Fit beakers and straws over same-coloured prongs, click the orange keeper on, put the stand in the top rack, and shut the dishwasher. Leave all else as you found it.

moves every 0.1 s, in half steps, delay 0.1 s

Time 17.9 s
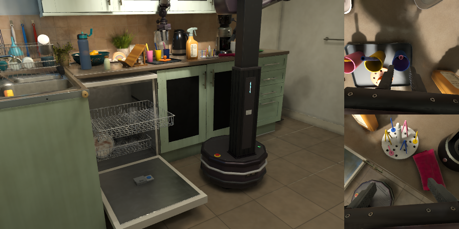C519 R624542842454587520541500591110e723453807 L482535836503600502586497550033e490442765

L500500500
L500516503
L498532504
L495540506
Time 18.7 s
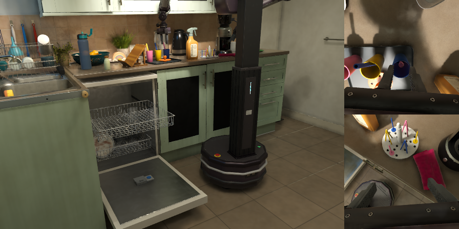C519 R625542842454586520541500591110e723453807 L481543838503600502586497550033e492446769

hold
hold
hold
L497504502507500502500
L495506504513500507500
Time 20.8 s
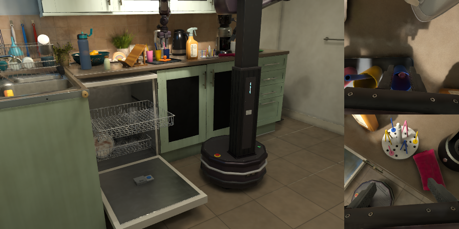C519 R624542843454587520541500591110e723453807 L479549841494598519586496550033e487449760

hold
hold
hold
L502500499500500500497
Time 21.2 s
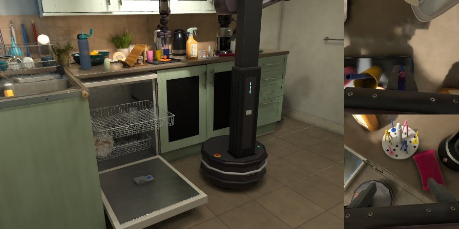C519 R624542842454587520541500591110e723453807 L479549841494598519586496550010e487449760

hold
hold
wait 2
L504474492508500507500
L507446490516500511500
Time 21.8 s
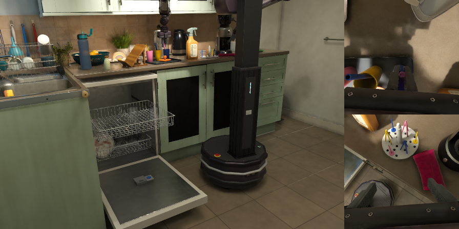C519 R624542842454587520541500591110e723453807 L480549841493598519586496550010e486448757

L509426486521500514500
L512416483522500516500e481472439
L515412486523500517500e485474444
L522416493522502516500e490478454
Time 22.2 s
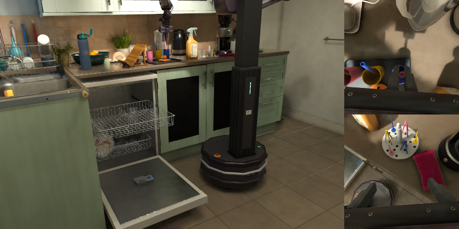C519 R624541842454587520541500591110e723453807 L482532838482592535587498550010e481442742

L543428510518508514500e495488484
L563440530513512510500e504488512
L578460543506514505500e510488546
L589474550501518502500e515486566
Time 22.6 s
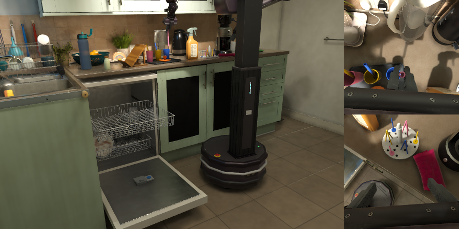C519 R624542842454587520541500591110e723453807 L492517842477585547590500544010e481439743

L593480555500518500500
L593480552500518500500
L594484544500518500500
L596484540502518499500e532490569
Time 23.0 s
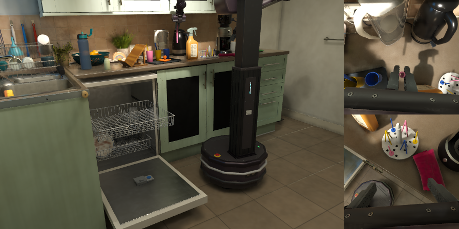C519 R624542843454587520541500591110e723453807 L513513854483585550595501531010e487437759

L600490535502520499500e535490566
L600492529500520500500e537494562
L603498519500518500500e540500562
L605502513502518499500e540504555
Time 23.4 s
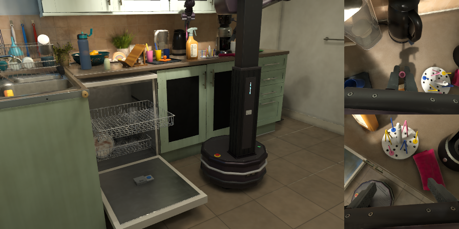C519 R624542842454587520541500591110e723453807 L535511862491585552599500516010e495435772

L605508503502518499500e540504550
L602510492500520500500e541506547
L601514481500520500500e538506539
L599518472499518498500
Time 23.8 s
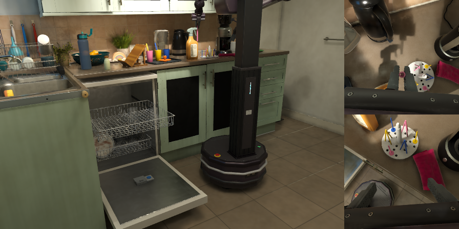C519 R624542843454586520541500591110e723453807 L559513862499585553600501502010e503436782

L596522464500518500500
L592524460502518499500
L587530459502518499500
L573536464500514500500e539518528
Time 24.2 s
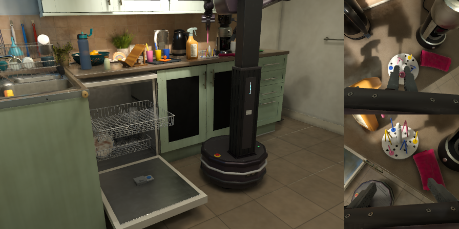C519 R625542842454587520541500591110e723453807 L581519854506585553599500488010e512440789

L545544476499508498500e527516519
L517542489500504500500e513522510
L502526493
hold
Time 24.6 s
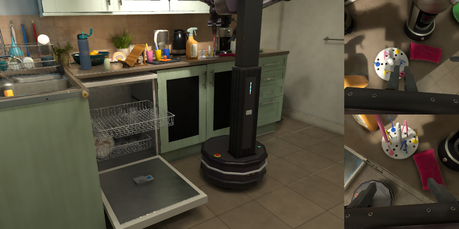C519 R625542843454587520541500591110e723454807 L590528851509585552598500482010e516444792

hold
L498498497
L499500498
L499508498
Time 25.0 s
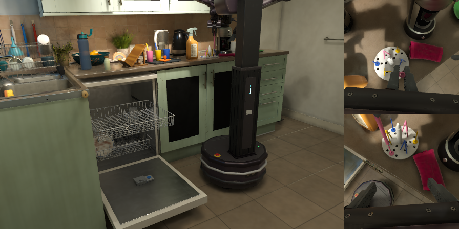C519 R624542842454587520541500591110e723453807 L589528851509585552598500482010e516444792

L498518497
L498522497
L498526497
L498538497
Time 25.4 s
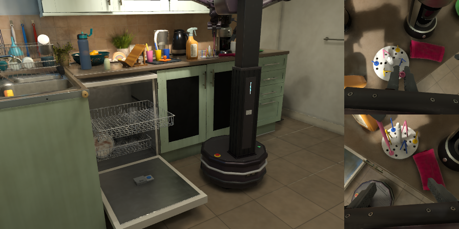C519 R624542843454587520541500591110e723453807 L589532851509585552598500482010e516447792

L499552496e507526502
L499554496e510524503
L500548497500500500523e507526502
L500528497e504516502
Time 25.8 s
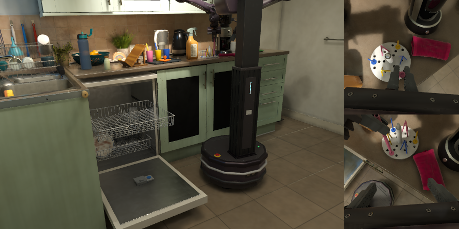C519 R624542842454587520541500591110e723453807 L589544851509585552598500482010e517453792

hold
hold
hold
L498498497
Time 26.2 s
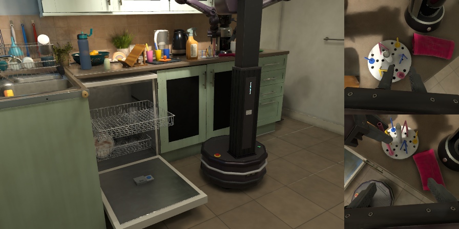C519 R624542842454587520541500591110e723453807 L589546851509585552598500482033e518453792

hold
hold
hold
hold
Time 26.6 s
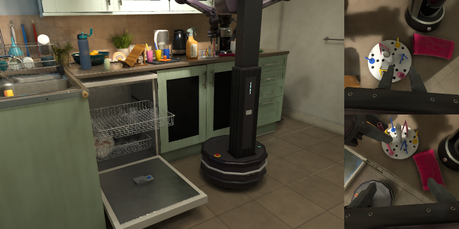C519 R624542843454587520541500591110e723453807 L589546851509585552598500482033e518453792

L498498497
hold
L498498497
L498498497
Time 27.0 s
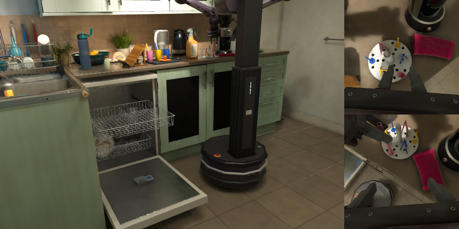C519 R624542843454587520541500591110e723453807 L589546850509585552598500482033e517453792

hold
hold
hold
hold
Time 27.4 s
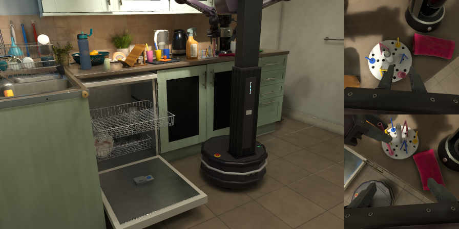C519 R624542843454587520541500591110e723453807 L589546850509585552598500482033e517453792

hold
L498472497
L498442497
L494418492e485458497
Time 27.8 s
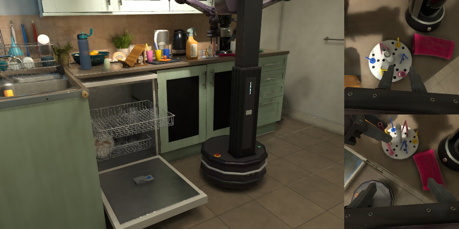C519 R624542843454587520541500591110e723453807 L589542851509585552598500482033e516451792

L485410484499496498500e480450493
L456436466496490498500e461462479
L427468445493486498500e443478458
L413486436492484499500e437490447
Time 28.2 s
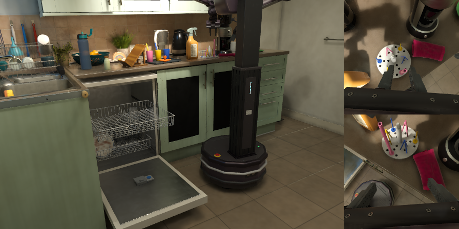C519 R625542843454586520541500591110e723454807 L582527845507586550599499487033e507442786

L409494434492482499500e438494442
L408496439492482499500e440494435
L406496443492482499500e441494427
L406496449490482497500e444496417
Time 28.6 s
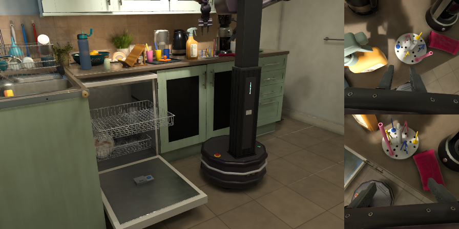C519 R624542842454587520541500591110e723453807 L562525832502589546600497501033e493441771

L403498456490482497500e451496416
L398498465492482499500e460496418
L397498471492482499500e468496419
L395498475492482499500
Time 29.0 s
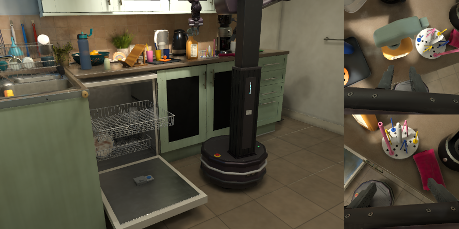C519 R624542842454587520541500591110e723453807 L540524823498592539599496515033e483440751

L394500480492482499500
L395500487492482499500
L394500490492482499500
L396500496492482499500
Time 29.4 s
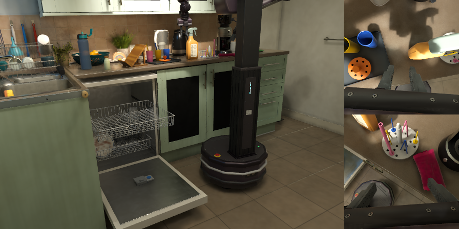C519 R624542842454587520541500591110e723453807 L516525820494594533596496529033e480441736

L396502502492482499500e500492490
L396504506492482499500e500494500
L397502511492482499500e501496512
L397504511492482499500
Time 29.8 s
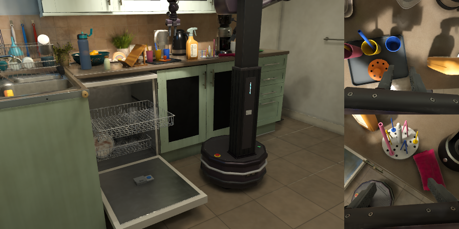C519 R624542842454587520541500591110e723453807 L492525821492596525591497542033e480440734

L397504513492482499500
L400512511492482499500
L412524510493484500500
L444538505496490501500
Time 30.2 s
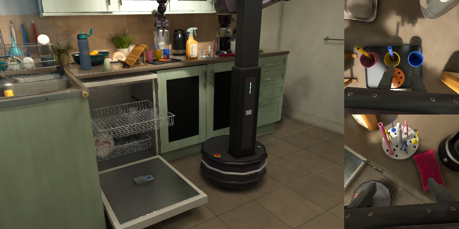C519 R624542842454587520541500591110e723453807 L469528824490598517584499554033e481441742

L476544501498496501500
L494528499501498502500
L502508499
L503498498
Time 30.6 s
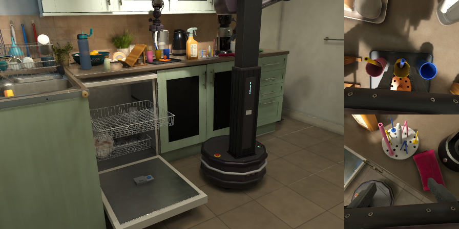C519 R624542842454587520541500591110e723453807 L464536825489598516582500557033e481443744

hold
hold
hold
L504498499
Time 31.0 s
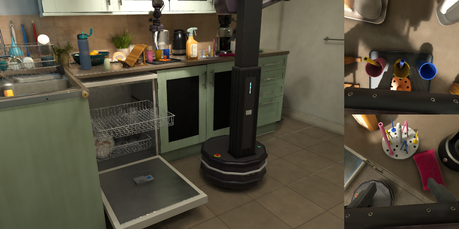C519 R624542842454587520541500591110e723453807 L464535825489598516582500557033e481443744

hold
hold
hold
L500514500
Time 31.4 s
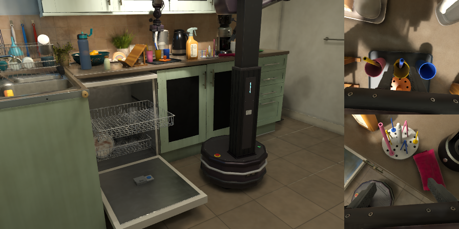C519 R624542842454587520541500591110e723453807 L464535825489598516582500557033e481443744

L498532504
L496542505
L496544505e506514528
L498540507502500499500e508510527
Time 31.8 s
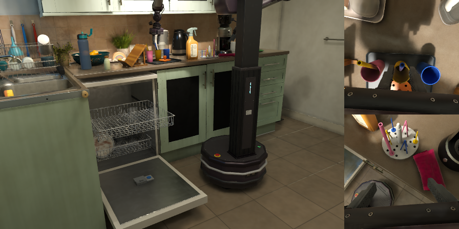C519 R624542842454587520541500591110e723453807 L463544826489598516582500557033e482446748

L498530504
L500516500
hold
hold
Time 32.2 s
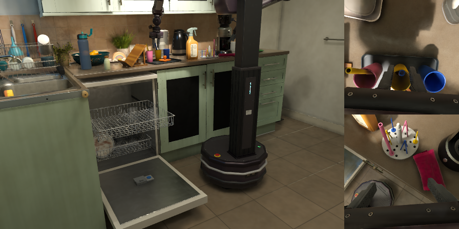C519 R624542842454587520541500591110e723453807 L463549827490598516582499557033e483447750

L500496497500500500476
hold
L502498499
hold
